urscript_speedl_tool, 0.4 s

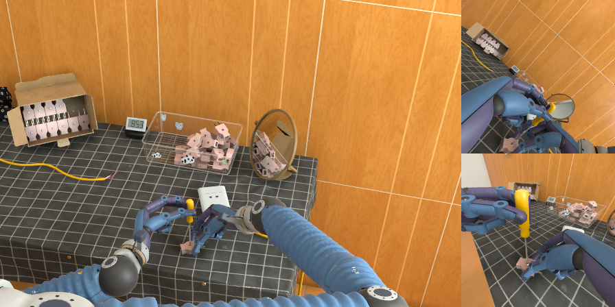R -45 1308 1239, -62 77 -17, -26 1 96, 15, tips 17 20 145, 15 61 142, 7 37 67, -9 32 59. L -65 1189 1232, 87 1 49, 48 3 -87, 13, tips 16 -27 145, 24 -55 142, 7 -55 142, -9 -29 61. Camera 1936, 2 64 77, 100 -3 0

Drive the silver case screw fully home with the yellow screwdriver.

speedl(in_tool([0.000, 0.000, 0.000, 0.00, 0.00, 0.00]), a=5) # right
rq_move(255) # right
set_thumb([0.000, 0.000, 0.000]) # right
set_index([0.000, 0.000, 0.000]) # right
set_middle([0.000, 0.000, 0.000]) # right
set_ring([0.000, 0.000, 0.000]) # right
speedl(in_tool([-0.008, 0.000, 0.000, 0.00, 0.00, 0.00]), a=5) # left
rq_move(255) # left
set_thumb([0.000, 0.000, 0.000]) # left
set_index([0.000, 0.000, 0.000]) # left
set_middle([0.000, 0.000, 0.000]) # left
set_ring([0.000, 0.000, 0.000]) # left
